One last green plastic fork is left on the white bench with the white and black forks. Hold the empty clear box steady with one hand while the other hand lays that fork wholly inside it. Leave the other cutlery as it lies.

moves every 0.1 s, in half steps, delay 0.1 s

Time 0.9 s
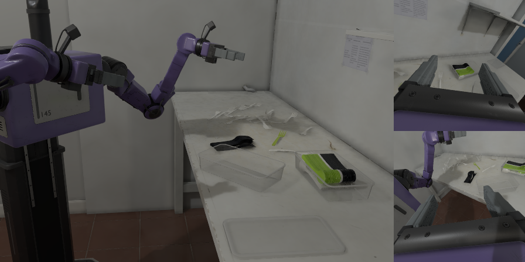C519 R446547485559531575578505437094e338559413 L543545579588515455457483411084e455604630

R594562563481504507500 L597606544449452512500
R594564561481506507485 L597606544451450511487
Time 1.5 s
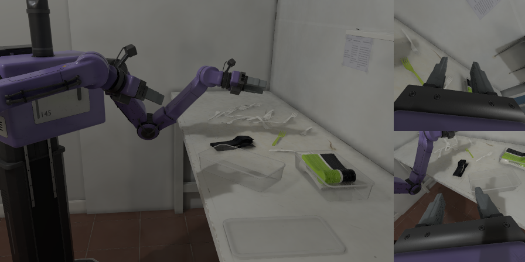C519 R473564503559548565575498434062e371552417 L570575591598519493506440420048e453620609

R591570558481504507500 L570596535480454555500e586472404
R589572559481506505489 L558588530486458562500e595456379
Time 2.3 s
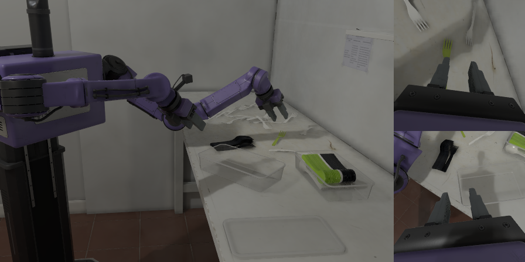C519 R505592524555568548573489433040e406549444 L590607599552580530580467450040e483600575

R550562532490504503500 L511542511502482531500e539414500
R535548522 L513540509e525442499
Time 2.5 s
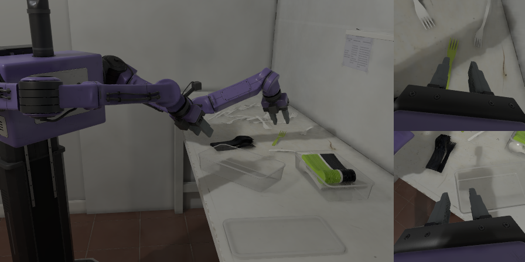C519 R510598527555570546573487433040e412551452 L591610600541585534586476455040e489590574

R520530513 L512532507e510470499
hold
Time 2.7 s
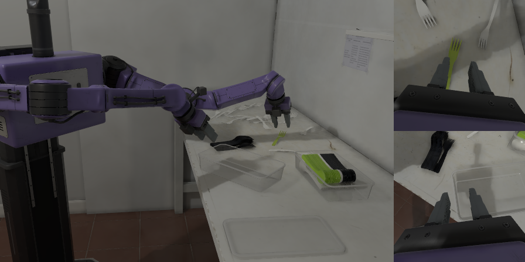C519 R513603529554571544572486432040e415554458 L592614601534587536589482459040e491583574

L502504499
hold
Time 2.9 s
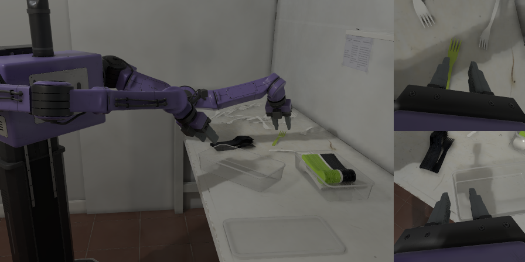C519 R514605530555571544572486432040e415555459 L593616601534587536589482459040e492582574

hold
hold
Le500496492
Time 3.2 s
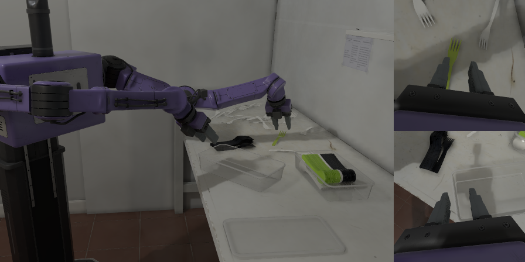C519 R514605530555571544572486432040e415555459 L593616601534587536589482459040e492582574

Le502486477
L500498500e503476464
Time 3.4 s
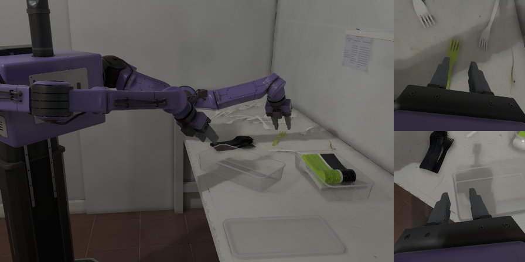C519 R514605530555571544572486432040e415555459 L593616601534587536589482459040e492582574

Le502470462
Le501468465
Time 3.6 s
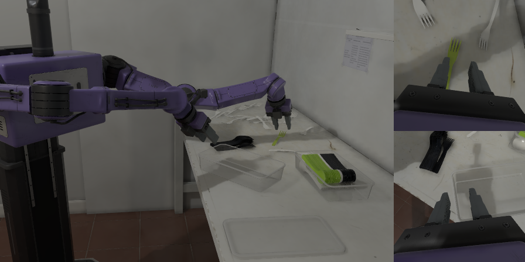C519 R514605530555571544572486432040e415555459 L593616601534587535589482459040e492580571

Le502462468
Le503458472
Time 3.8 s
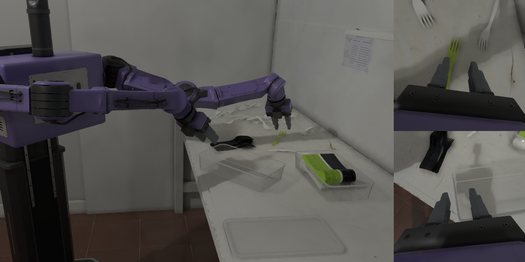C519 R514605530555571544572486432040e415555459 L593616601534587535589482459040e492577567

Le502458479
Le502458483
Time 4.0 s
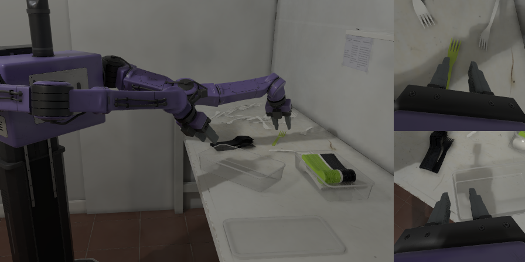C519 R514605530555571544572486432040e415555459 L593616601534587535589482459040e492573565

Le503458489
Le502458493
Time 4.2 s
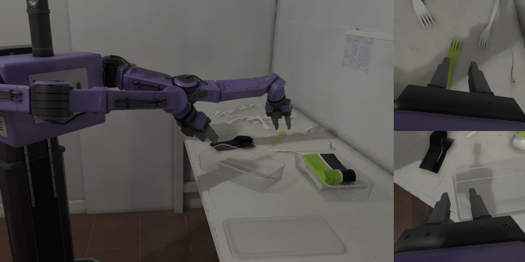C519 R514604530555571544572486432040e415555459 L593616601534587536589482458040e493569563

Le504454499
Le505454503
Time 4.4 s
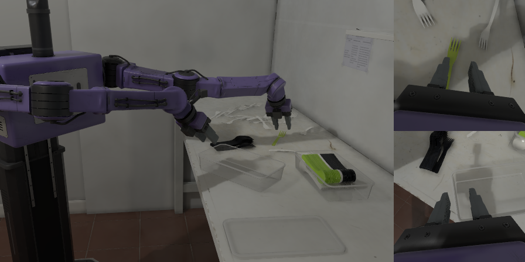C519 R514605530555571544572486432040e415555459 L593616601534587536589482458040e493565562

Re500502500 Le502456506
Le500464508
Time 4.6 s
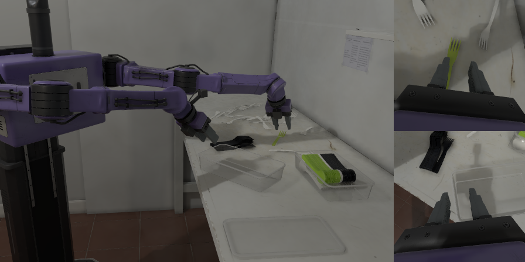C519 R514605530555571544572486432040e415555459 L593616601534587536589482459040e493561562

hold
hold
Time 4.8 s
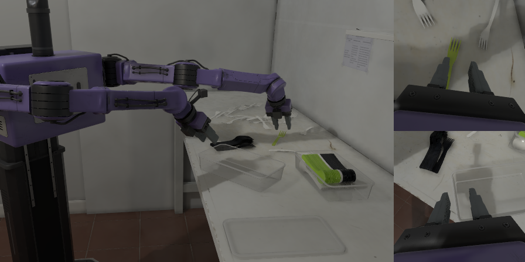C519 R514604530555571544572486432040e415555459 L593616601534587536589482458040e493557563

hold
hold
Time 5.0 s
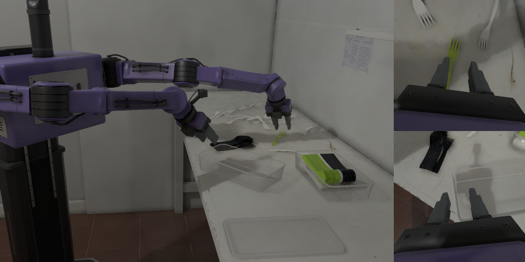C519 R514605530555571544572486432040e415555459 L593616601534587536589482458040e493556563

R491516498500498500492 L488508493505502509496
R481532499500498500490 L478520489509504518494
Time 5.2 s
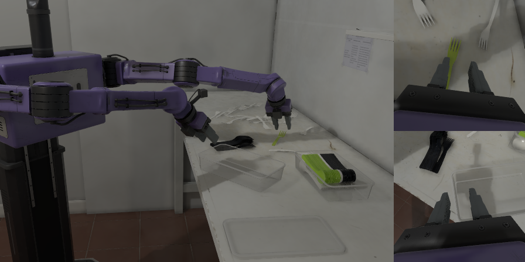C519 R514605530555571544572486432040e415555459 L593616601534587536589482458039e493556563

R481548499500496500500 L477536485513506523500e503544518
R485552500 L483544490513504523500e506554536
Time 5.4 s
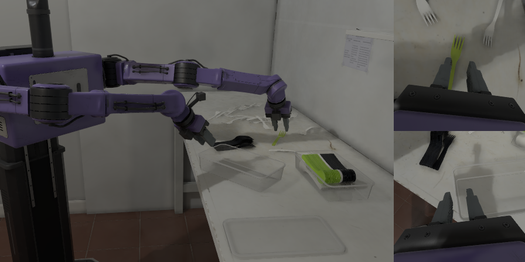C519 R512608530555571544573486433030e415556458 L591618600528588538590490457034e493557563

R494546502 L489544497e507546531
R497534503 L494534500502500508500
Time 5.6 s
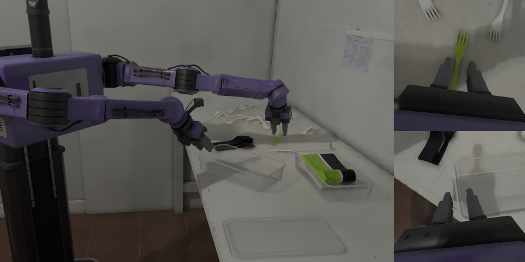C519 R511613530554571545573486433030e415558457 L589623599523588542589498455034e494563566

R499516502 L496518501
hold
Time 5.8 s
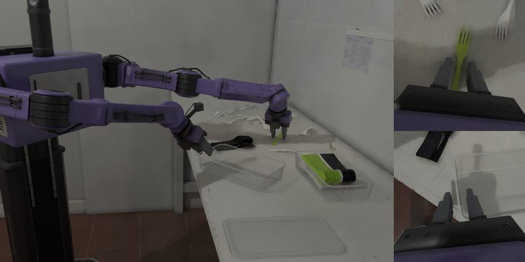C519 R511616530554571545573486434030e415560457 L589626599521588542589500455034e494566568

hold
R499500498500500500476 L500500500500502500473
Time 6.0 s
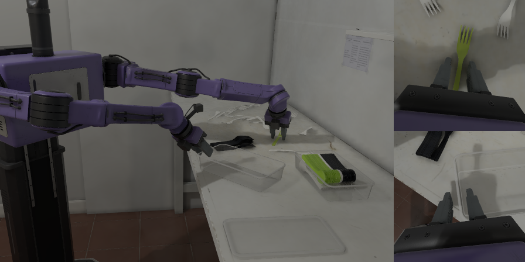C519 R511616530554571545573486433030e415560457 L589626599521588542589500455034e494566569

hold
hold
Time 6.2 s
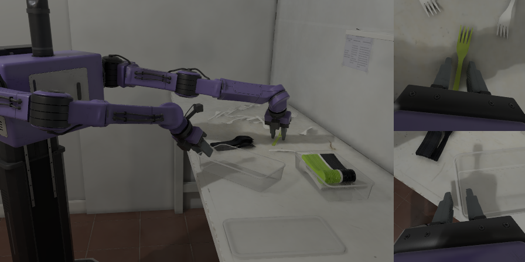C519 R511616530554571545573486433029e415560457 L589626599521588542589500455033e494566569

hold
L500496500
L500488500
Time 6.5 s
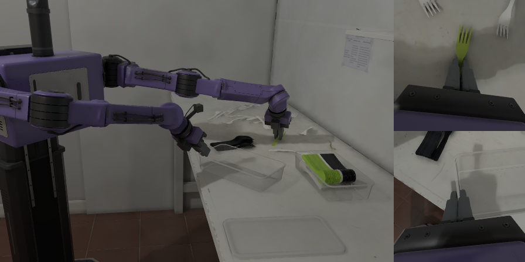C519 R511616530554571545573486434005e415560457 L589626599521588542589500454008e494566569

L500474500
L500454500
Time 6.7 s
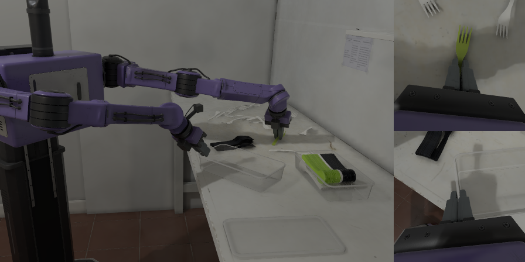C519 R511616530554571545573486433005e415560457 L589626599521588542589500454008e494566569

L499438498
L499438498
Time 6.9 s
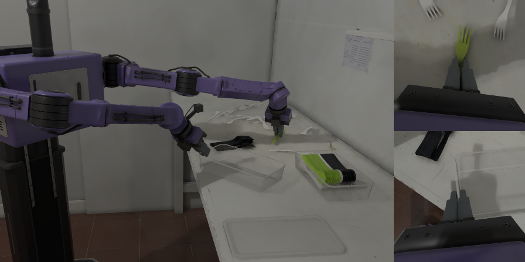C519 R511616530554571545573486433005e415560457 L589624599521588542589500455008e494564567

L498450499
L499472502
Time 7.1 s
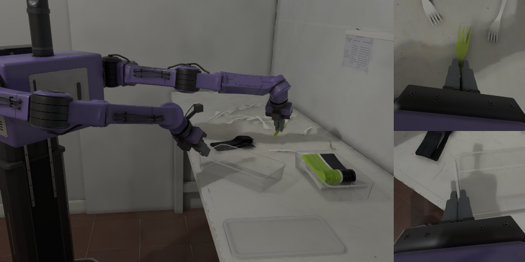C519 R511616530554571545573486434005e415560457 L589616599521588542589500454008e494561566

hold
L500498500
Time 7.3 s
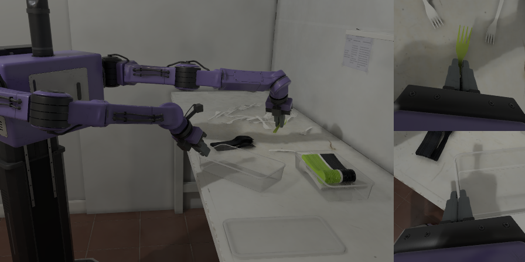C519 R511616530554571545573486433005e415560457 L589613599521588542589500454008e494559565

hold
hold
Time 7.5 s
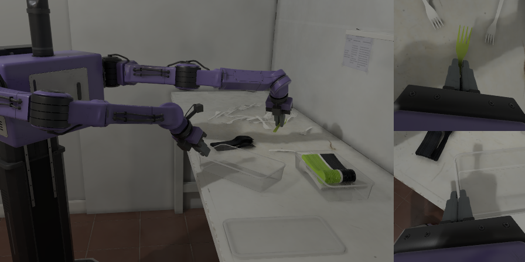C519 R511616530554571545573486433005e415560457 L589613599521588542589500454008e494559566

hold
L494494487500510500500e492500465
L490486470500522500500e478486434
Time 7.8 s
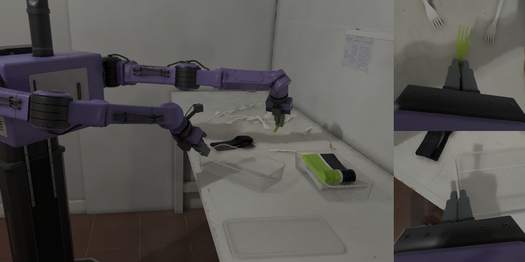C519 R511616530554571545573486434005e415560457 L589612599521588542589500454008e494559565

L479476446500538500500
L468470430500552500500
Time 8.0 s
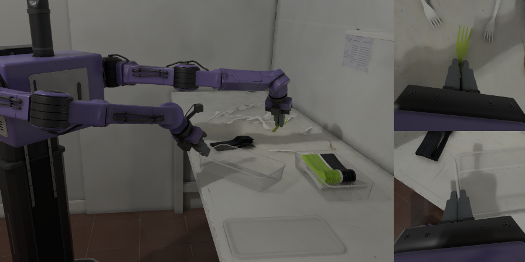C519 R511616530554571545573486433005e415561457 L588612597524588540586500449008e492558560

L461472417500560500500
L458472414500562500500
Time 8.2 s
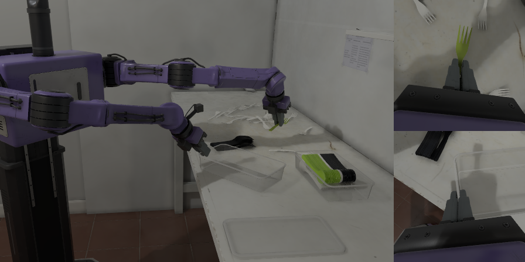C519 R511616530554571545573486434005e415560457 L587610592528588537580500440008e488554550

L459476412500564500500
L459478412500564500500
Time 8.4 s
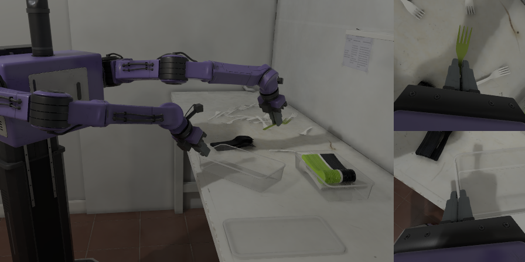C519 R511616530554571545573486434005e415560457 L582606582537588529562500422008e482548541

L459482410500564500500
L457482410501564502500
